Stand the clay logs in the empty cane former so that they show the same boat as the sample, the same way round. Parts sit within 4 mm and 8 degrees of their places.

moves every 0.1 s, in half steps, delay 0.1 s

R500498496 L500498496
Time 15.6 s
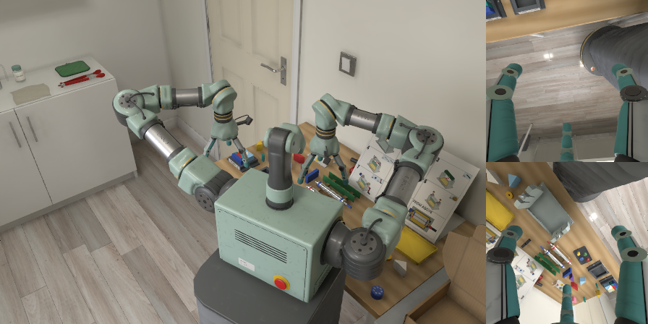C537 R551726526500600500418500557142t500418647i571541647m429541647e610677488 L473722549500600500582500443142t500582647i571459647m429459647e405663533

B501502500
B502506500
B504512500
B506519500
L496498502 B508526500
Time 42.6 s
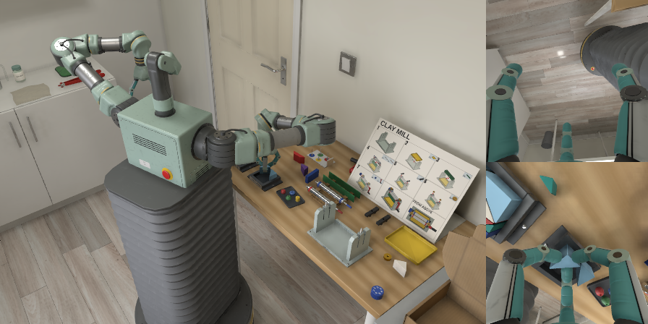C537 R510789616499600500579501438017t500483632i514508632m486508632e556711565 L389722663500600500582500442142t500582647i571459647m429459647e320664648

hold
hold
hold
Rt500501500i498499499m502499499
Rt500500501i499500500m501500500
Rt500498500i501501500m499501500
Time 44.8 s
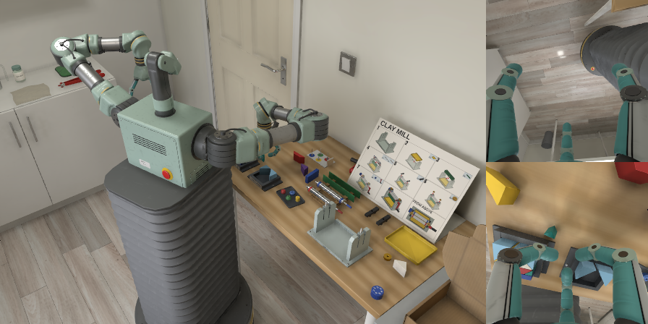C537 R509784632500600500533500406029t500477632i519511632m480511632e552713575 L389722663500600500582500442142t500582647i571459647m429459647e320664648

R496514552500560500500
R499514534500542500500
R499508518500524500500
hold
hold
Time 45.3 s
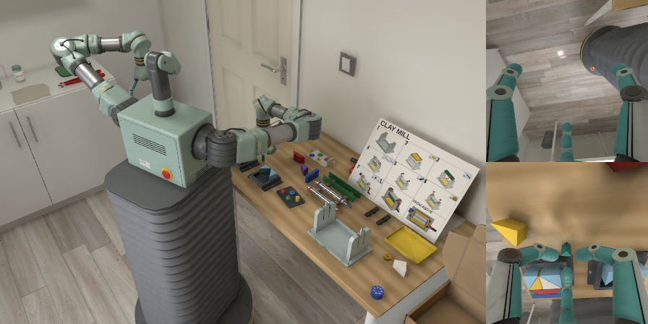C537 R509787640500600500499500400029t500477632i519511632m480511632e547717582 L389722663500600500582500442142t500582647i571459647m429459647e320664648

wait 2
R500510498500506498500t500501500i499500500
R498520498500510498500t500503499i497498498m503498498
R500526496500512500500t500504500i497499500m503498500
R500522496t500504501i496498501m504498501
R500514496t500503501m503498501
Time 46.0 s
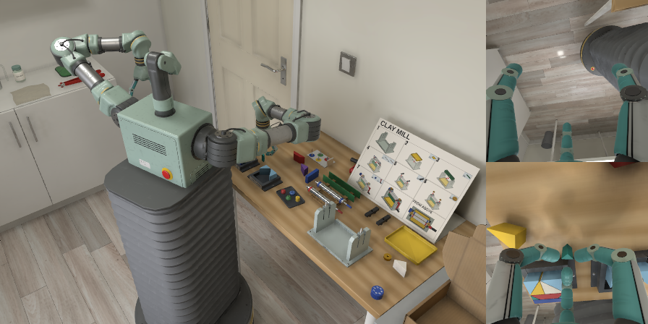C537 R509789641500600500495500400024t500480632i517510631m482510631e546719582 L389722663500600500582500442142t500582647i571459647m429459647e320664648

Rt500503500i496498500m504498500
R500502498t500500499i499499499m501499499
Rt500502499i496497498m504498498
Rt500500499i499499500m501500500
Rt500502499i497498499m503498499
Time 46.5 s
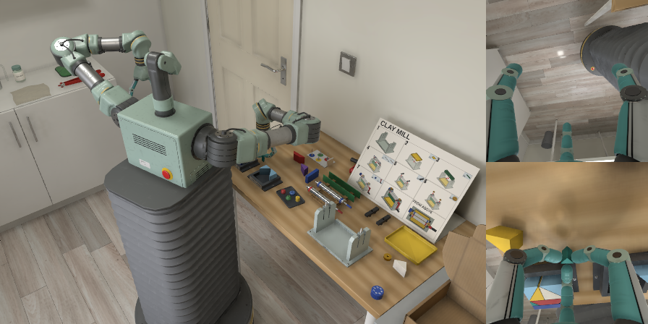C537 R509791641500600500493500400016t500483632i513508632m486508632e546720582 L389722663500600500582500442142t500582647i571459647m429459647e320664648

Rt500502501i500500501m500500501
Rt500501500i499499499m501499499
Rt500501501i501501501m500500501
Rt500501499i498499499m502499499
Rt500503501i498499501m501499501
Rt500504501i497498501m503498501
Rt500504501i497498501m503498501
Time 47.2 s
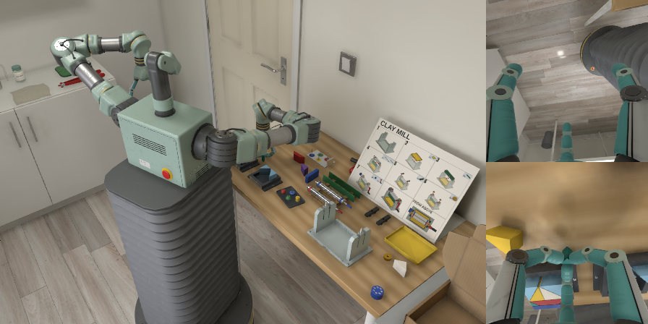C537 R509791641500600500493500400010t500486632i511506632m489506631e546720582 L389722663500600500582500442142t500582647i571459647m429459647e320664648

Rt500505500i496498500m504498500
Rt500501498i498499498m502499498
Rt500502497i496498496m504498496
hold
R500494498
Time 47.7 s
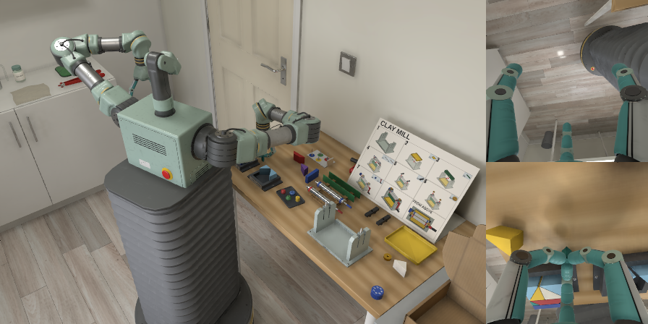C537 R509791641500600500493500400006t500489632i509505633m490506632e546720582 L389722663500600500582500442142t500582647i571459647m429459647e320664648

R500472498
R500446496
R500426496500496500500
R500420494500492500500
R498434490500480500500
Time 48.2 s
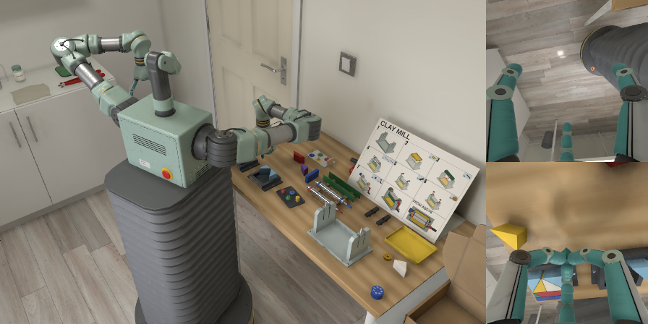C537 R509786641500600500493500400005t500489632i509505632m490505632e547717582 L389722663500600500582500442142t500582647i571459647m429459647e320664648

R497452482500466500500
R493474472500440500500
R491486462500416500500
R489494454500394500500
R488496448500382500500
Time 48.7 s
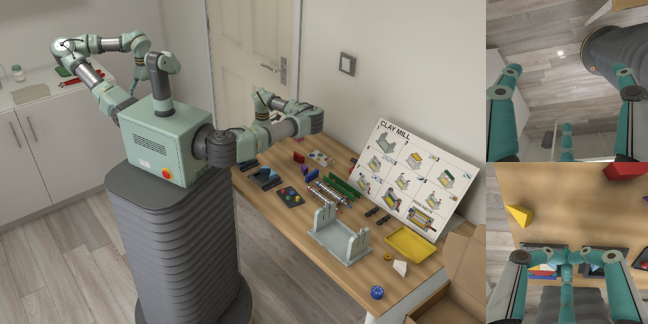C537 R508777637500600500520500402005t500489632i509505632m490505632e549709581 L389722663500600500582500442142t500582647i571459647m429459647e320664648

R488498446500376500500
R488498446500374500500
R486498444500374500500
R486498446500372500500
R486498444500372502500
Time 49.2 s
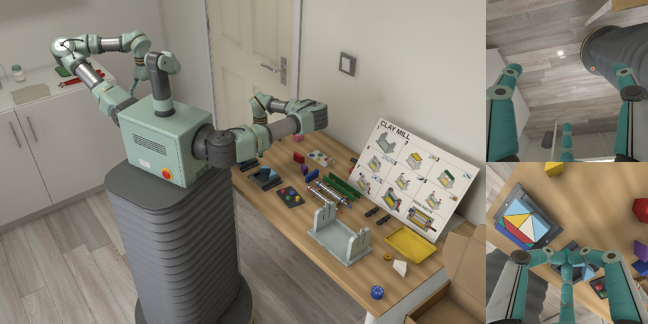C537 R505777628500600500584500446005t500489632i509505632m490505632e551703577 L389722663500600500582500442142t500582647i571459647m429459647e320664648

R486498444498372502500
R488496444498372500500
R488498446500374500500
R488502450500384500500
R489506454500396502500
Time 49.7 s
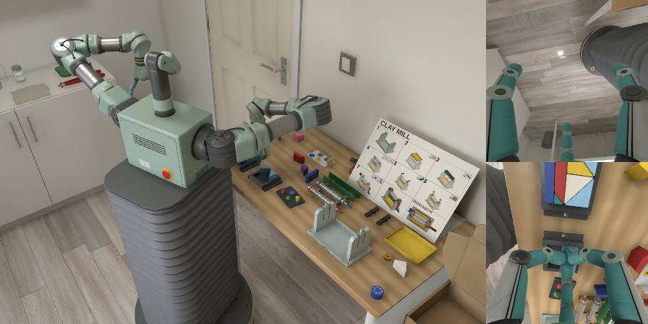C537 R503777618500600500596500527005t500489632i509505632m490505632e553696574 L389722663500600500582500442142t500582647i571459647m429459647e320664648

R491512462500416500500
R493514470500434500500
R495512482500458500500
hold
hold
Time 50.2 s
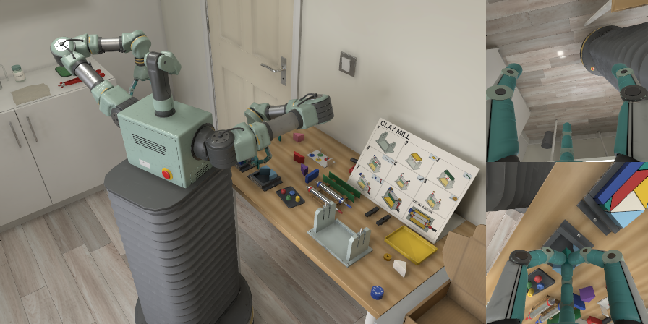C537 R501779611500600500568500574005t500489632i509505632m490505632e553694572 L389722663500600500582500442142t500582647i571459647m429459647e320664648

hold
hold
hold
R500498496502500502500
R500500496504498506500
R500502496506496506500
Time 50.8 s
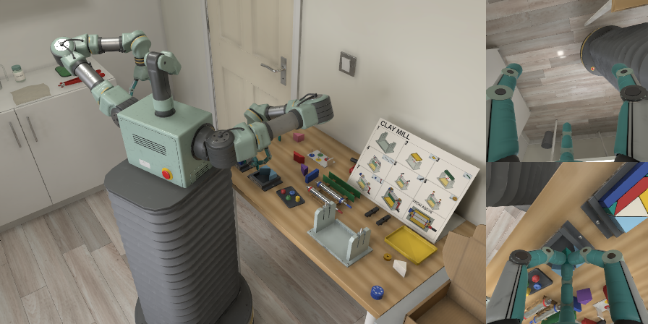C537 R501779611500600500565500576005t500489632i509505632m490505632e553694572 L389722663500600500582500442142t500582647i571459647m429459647e320664648

R500504498
R502506498
R500508498502500502500
R500512498
R500514496
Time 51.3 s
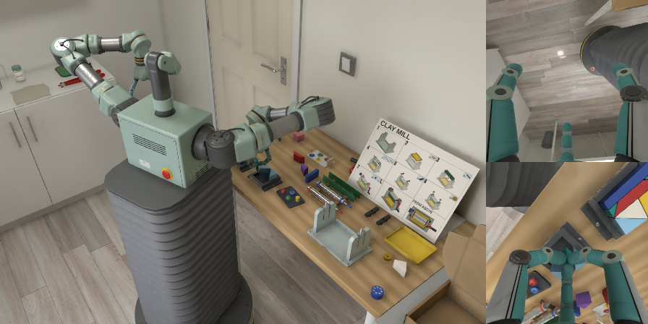C537 R501781611497600502564500577005t500489632i509505632m490505632e554696570 L389722663500600500582500442142t500582647i571459647m429459647e320664648

R500514496
R500514496
R500514498
R500514498
R500514498
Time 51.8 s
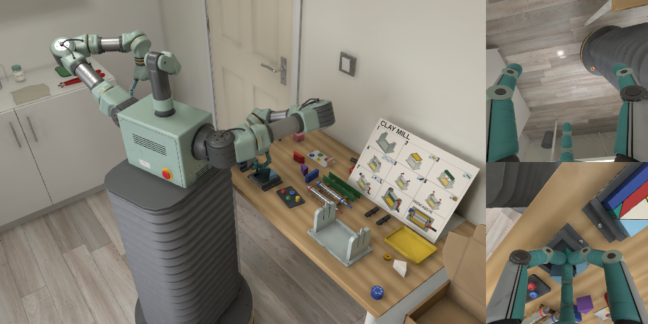C537 R501784611497600502564500577005t500489632i509505632m490505632e554698570 L389722663500600500582500442142t500582647i571459647m429459647e320664648

R500514498
R500514498
R500514498
R498514498
R498514500
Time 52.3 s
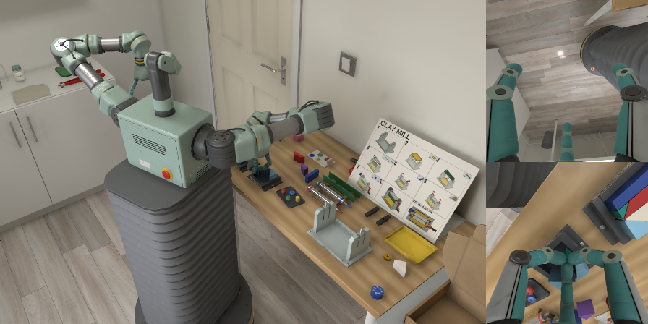C537 R501787611497600502564500577005t500489632i509505632m490505632e554700571 L389722663500600500582500442142t500582647i571459647m429459647e320664648

R498514500
R498512500
hold
hold
R500500498
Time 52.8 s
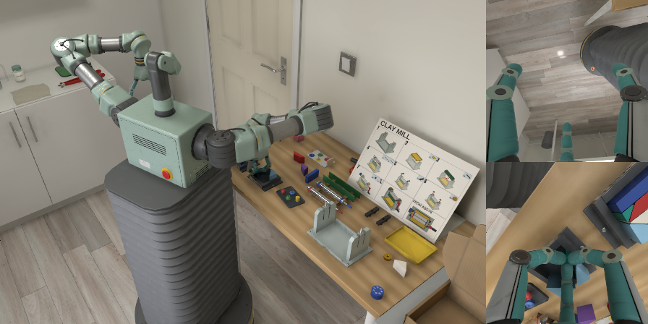C537 R500790611496600502564500577005t500489632i509505632m490505632e554702572 L389722663500600500582500442142t500582647i571459647m429459647e320664648

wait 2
Rt500501499i497498498m502499499
Rt500501500i499500500m501500500
Rt500499500i501501500m499501500
Rt500497500i502502500m498501500
Rt500496500i503502500m497502500
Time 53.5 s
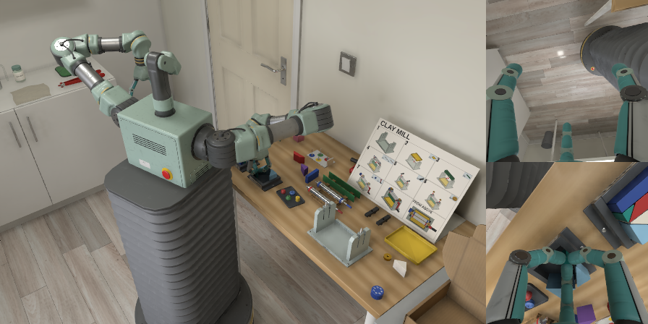C537 R500790611497600502564500577007t500489633i510505632m490506632e554702572 L389722663500600500582500442142t500582647i571459647m429459647e320664648

hold
Ri502501500
Ri502501500
R500488498
R502466502
R506450510500502500500t500493500i506503500m494503500
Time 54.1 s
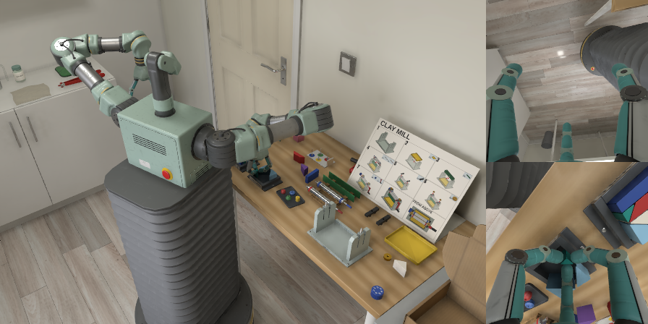C537 R500790611497600502564500577015t500485632i513508632m487508632e554702572 L389722663500600500582500442142t500582647i571459647m429459647e320664648

R513452526500506500500m493504500
R524468553502512498500t500494500i505503500
R539484589502518498500
R552492620504524496500
R563496642504528496500
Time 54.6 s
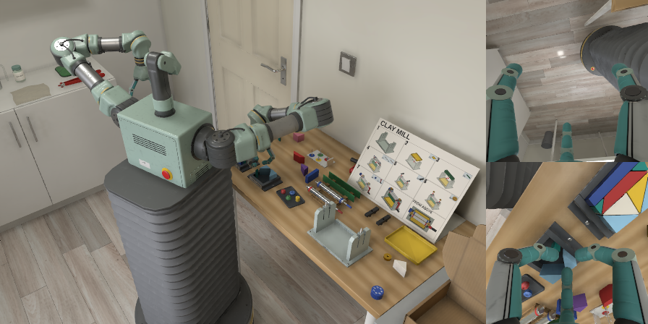C537 R503783618497600503567500574029t500477632i519511632m480511632e553697573 L389722663500600500582500442142t500582647i571459647m429459647e320664648

R569496654506532496500
R571498658506534496500
R571498660506534496500
R571496662506534496500
R569498656508532498500
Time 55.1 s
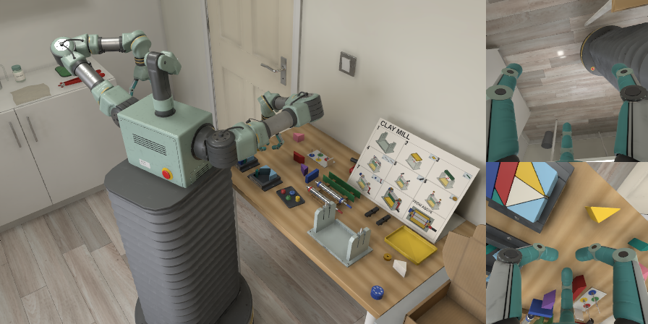C537 R516783647500600505581496559030t500477632i520511632m480512632e546699585 L389722663500600500582500442142t500582647i571459647m429459647e320664648

R565502644508530498500
R556508624508526498500
R545512599506520498500
R532514571504516498500
R519510541
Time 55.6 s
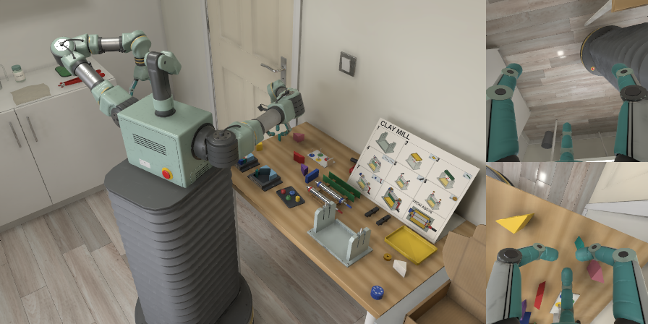C537 R528784675502600509591494542030t500477632i520511632m480512632e531706601 L389722663500600500582500442142t500582647i571459647m429459647e320664648

hold
hold
R502498498502500498500
hold
hold
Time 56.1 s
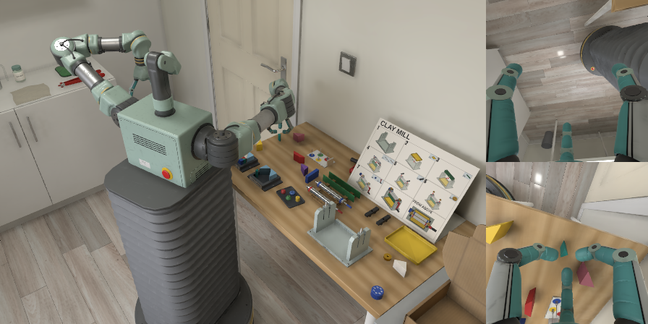C537 R530786680503600509592493538030t500477632i520511632m480512632e525709606 L389722663500600500582500442142t500582647i571459647m429459647e320664648

R500516496500492498500t500505500i496498500m504498500
R498534494500484498500t500506500
R498540494i496498500m504498500
R498532494t500504500i496497500m504497500
R498518496500494500500t500503500i496498500m504497500
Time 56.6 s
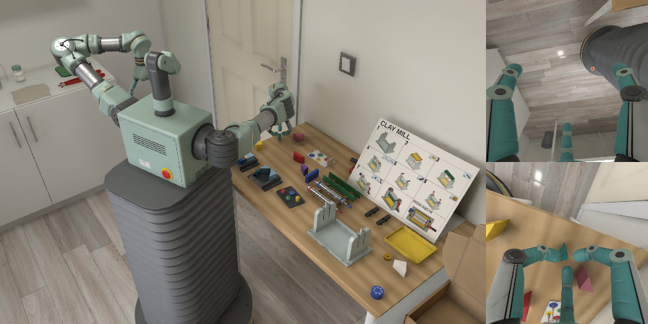C537 R530789680504599510590492543021t500482632i516510633m483510632e524711606 L389722663500600500582500442142t500582647i571459647m429459647e320664648

R498508496t500500499i498499499m502499499
Rt500502498i495497497m504498497
R500500496500500500500t500500499i499499500m501500500
R500498496t500502500i497498499m503498499
Rt500503502i497498502m502499502
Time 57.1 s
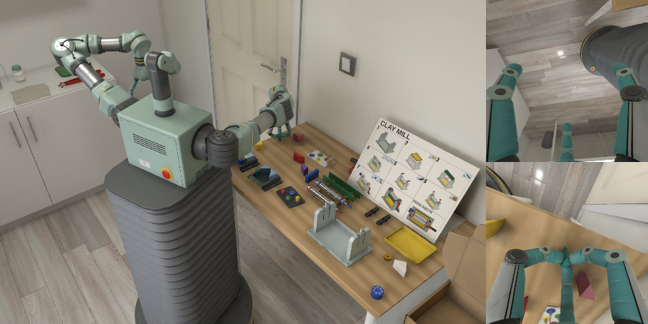C537 R530792680504599510589492545011t500485631i511506631m488507631e523713607 L389722663500600500582500442142t500582647i571459647m429459647e320664648

Rm503498501
Rt500504501i497498501m503498501
Rt500501499i499499499m501500499
Rt500502497i496498496m503498497
Rt500503497m504497496
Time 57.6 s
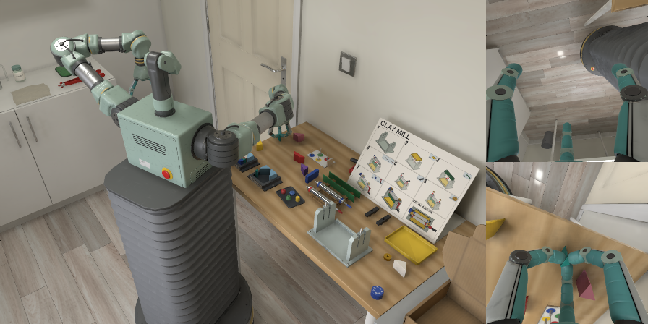C537 R530792680504599510589492545006t500488633i509505633m490506633e523713607 L389722663500600500582500442142t500582647i571459647m429459647e320664648

R500492496i495497497m504497497
R498472496i496498498
R498446496
R498426492500502500500
R498418488500506500500
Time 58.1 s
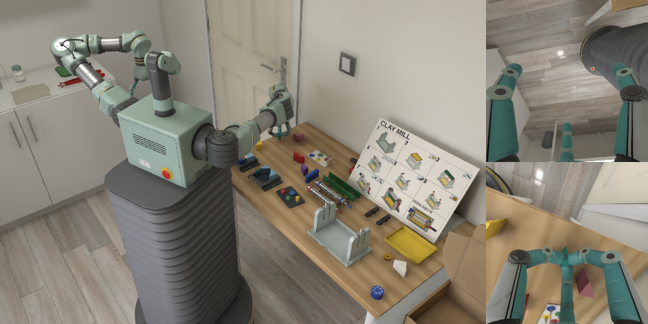C537 R530790680504599509589492545005t500488632i508505632m490506632e524712606 L389722663500600500582500442142t500582647i571459647m429459647e320664648

R495432470500520502500
R490452450498536504500
R479472415498564506500e568474442 Le504498504
R472486385496588506500e580484425
R464492361496606506500
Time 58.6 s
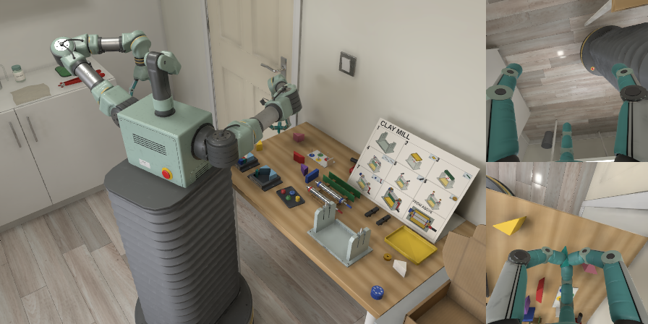C537 R529778675504600508595493531005t500488632i508505632m490506632e531702601 L389722663500600500582500442142t500582647i571459647m429459647e320664648

R463494349496618506500
R459496341496624504500
R457496337496628504500
R455496332494630502500
R455498330494632500500
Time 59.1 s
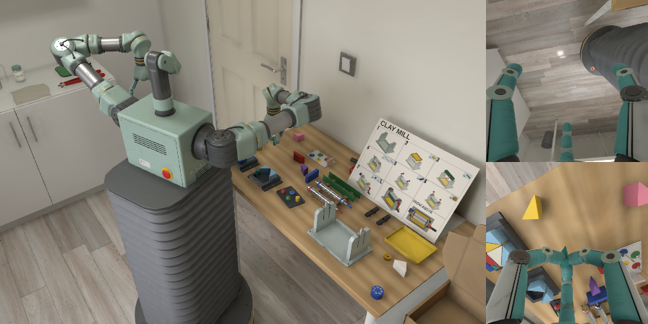C537 R522778647505600503591496458005t500488632i508505632m490506632e547700583 L389722663500600500582500442142t500582647i571459647m429459647e320664648

R455498330494634498500
R457498333496632496500
R461502345496624494500t500503499i497497498
R464506361496610494500
R470512387496590494500
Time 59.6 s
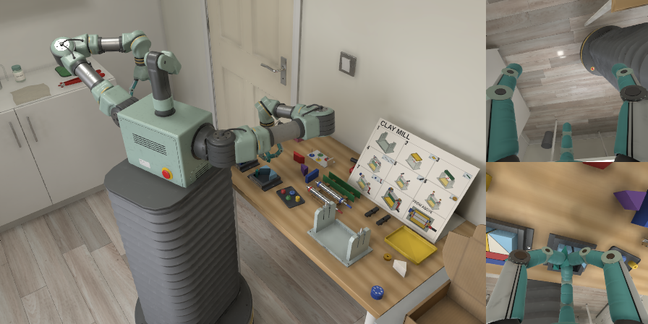C537 R513778616505600496528494404005t500488632i508505632m490506632e556704567 L389722663500600500582500442142t500582647i571459647m429459647e320664648

R477514411496570496500
R486512444498546496500
R493506468
hold
hold
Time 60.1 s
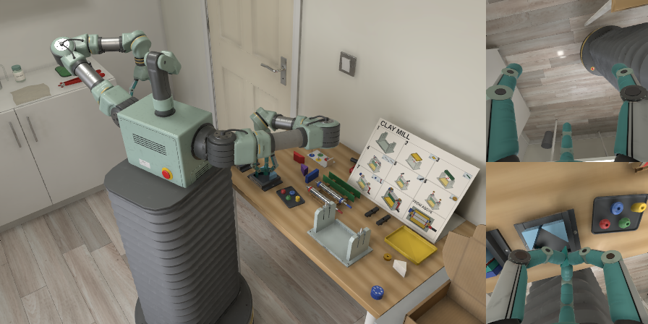C537 R509780599506599491483493402006t500488632i508505632m490506632e559710559 L389722663500600500582500442142t500582647i571459647m429459647e320664648

hold
hold
R500508496500498500500
R500518496502496498500
R500528496
R500532496
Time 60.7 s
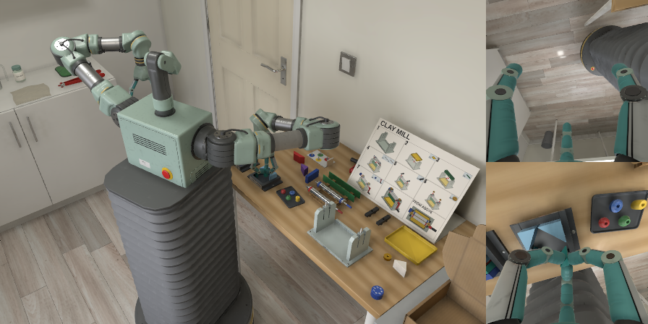C537 R509782599506599492483493402006t500488632i508505632m490506632e559711559 L389722663500600500582500442142t500582647i571459647m429459647e320664648

R500534496502498500500
R500532496
R500530496
R502526494
R502520494
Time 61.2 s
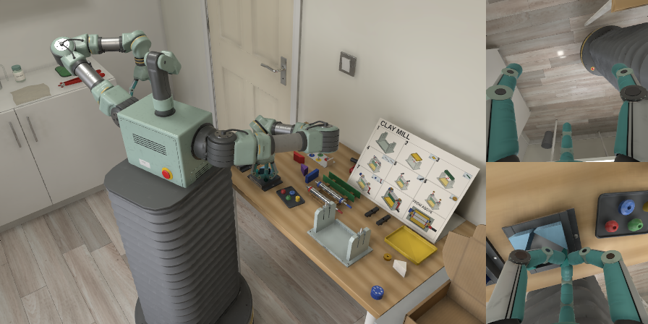C537 R509788598506600493484494402006t500488632i508505632m490506632e558715559 L389722663500600500582500442142t500582647i571459647m429459647e320664648

R502512494
hold
hold
R500500498
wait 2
R500498498t500502499i498498499m502499499
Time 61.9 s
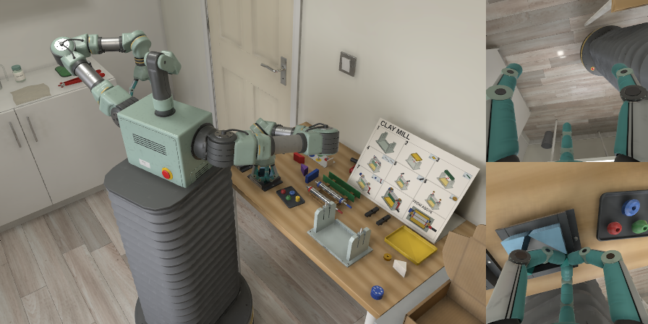C537 R509791598506600493484494402006t500488632i508505632m490506632e558717558 L389722663500600500582500442142t500582647i571459647m429459647e320664648

Rt500499500i499500500m501500500
Rt500498500i501501500m499501500
Rt500497500i503501500m497501500
Rt500497500i503502500m497502500
Ri503502500m498501500
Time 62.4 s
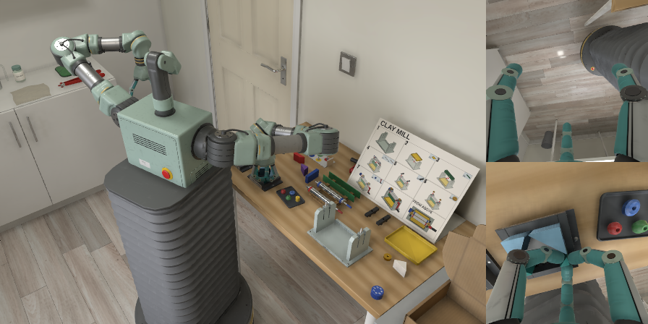C537 R509791598506600493484494402009t500486633i509505633m489506632e558717558 L389722663500600500582500442142t500582647i571459647m429459647e320664648

Rt500499500i503502500
Rm499500500
R500484498
R502460500
R512446510502498500500t500492500i507504500m493505500
